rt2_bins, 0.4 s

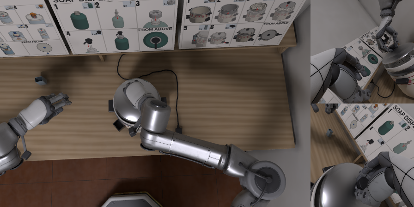R 692 -120 1044, 7 -3 -100, 84 54 4, 17, tips 16 36 133, 26 67 134, 7 70 134, -11 47 60. L 675 135 1072, 38 -42 -82, -52 64 -57, 30, tips 15 -28 134, 25 -74 135, 7 -74 135, -11 -44 71. Base. Camera 467 -174 2018, 21 -2 -98, -6 -100 0

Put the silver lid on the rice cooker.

0 127 127 113 131 131 128 249 127 128 128 128 128 128 128 128 128 128 128 128 128 128 128 128 128 128 181 128 128 128 128 128 128 128 128 128 128 128 128 128 128 128
